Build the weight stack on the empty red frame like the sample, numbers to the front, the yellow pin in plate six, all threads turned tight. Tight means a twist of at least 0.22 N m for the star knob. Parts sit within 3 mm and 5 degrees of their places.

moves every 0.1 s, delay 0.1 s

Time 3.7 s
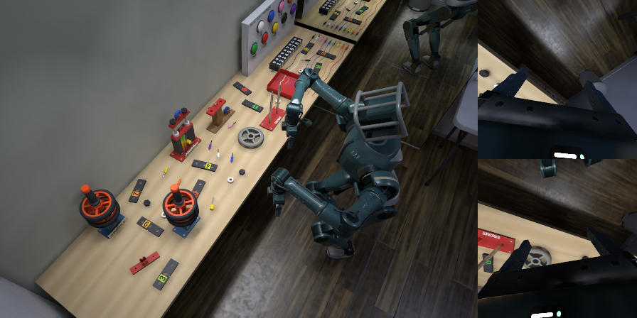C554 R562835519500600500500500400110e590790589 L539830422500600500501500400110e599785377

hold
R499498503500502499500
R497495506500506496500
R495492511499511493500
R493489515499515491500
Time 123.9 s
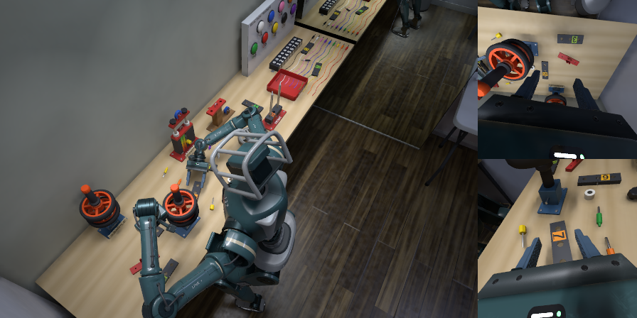C554 R441868467484554418402501519066e515806534 L420788373490599510435501424066e441759299

R500523499
R500518500
R500512500
R500506500
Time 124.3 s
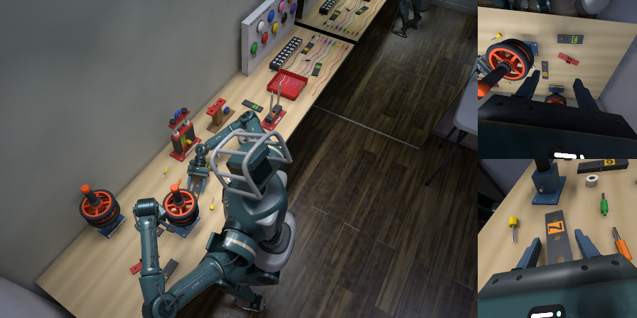C554 R441878466484554417402501520066e512812532 L420788373490599510435501424066e441759299

hold
hold
R500500500500500500463
hold
R500501500
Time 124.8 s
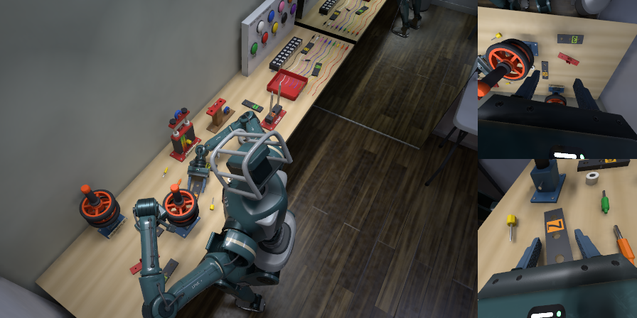C554 R441878466484554417402501520058e512812532 L420788373490599510435501424066e441759299

R500501500500500500460
R499500500500500500460
R499499500500500500490 L499501501
R500492500500500500490 L495507504
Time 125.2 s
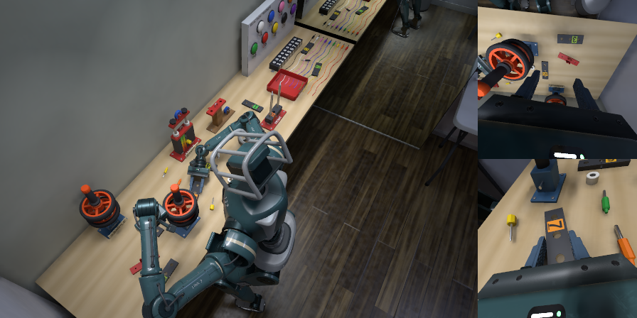C554 R441878466484554417402501519044e512812532 L420788373490599510435501424066e441759299

R500483500500500500490 L490514509
R500475500e504486505 L483523515
R501468500e505484505 L478531520
R502460500e510481506 L474537525
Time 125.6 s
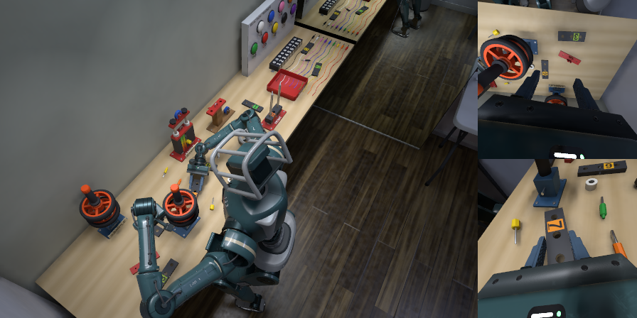C554 R441871466484555418402501520044e514807534 L414796378490599509435501424066e436760303

R503454500 L472541528500499500500
R504449500499499500500 L472543529499498499500
R504447501 L473544529499496498500
R503447501499499501500 L475544529499495498500e479510534
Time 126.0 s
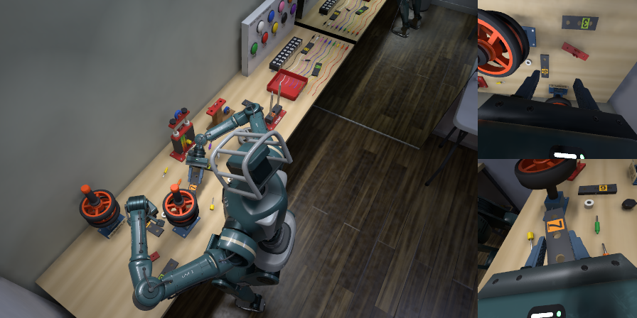C554 R442850466485555418402501519044e519798536 L402814390492599508437501423066e426764315

R502446500 L477546528498495498500e481510536
R500446501499499500500 L478547528498495498500
R499446501 L478547528498495497500
R498447501499499500500 L480548528498495497500
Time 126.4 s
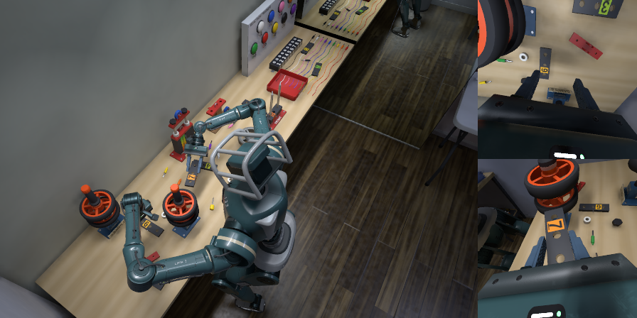C554 R442827467486554417402501518044e521792537 L392835402496600504443501418066e417771332

R498450501e496486501 L482548528499495498500
R497456500 L484543525499496498500
R498464500 L487537521499497499500e496519531
R498474500 L492527515
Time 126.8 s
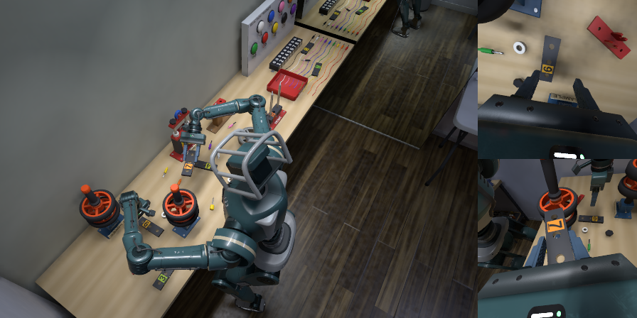C554 R441806467486554417401501517044e519787537 L384855413500600501448501414066e413781348

R499483500 L495517509
R500491499 L497508505
hold
hold
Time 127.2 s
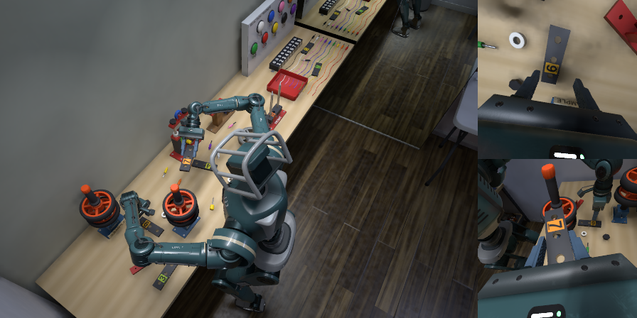C554 R440800467486554417402501517044e518786537 L382861416500600500449500414066e413784351

hold
L501507501
L503516503
L505524504500501499500
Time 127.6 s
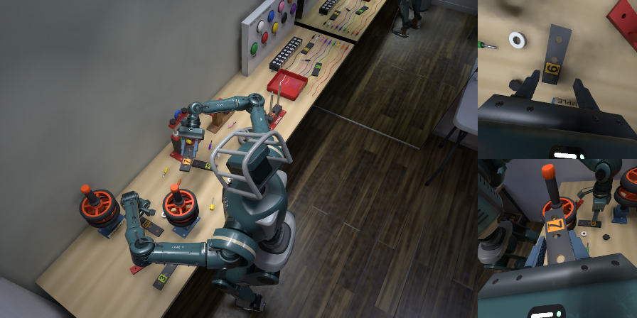C554 R440800467486554417402501517044e518786537 L382864417500600501449500414066e413785352

L505528505
L504527504
L502522502
L500517500e501507504
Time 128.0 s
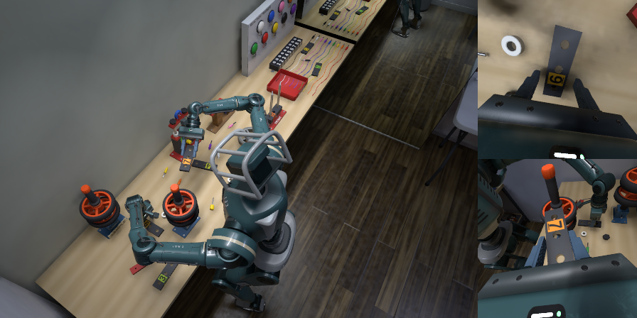C554 R440800467486554417402501517044e518786537 L384876419500600500448501415066e413793355

L500511500e501503502
L500505500501500500500e500502500
hold
R500498500
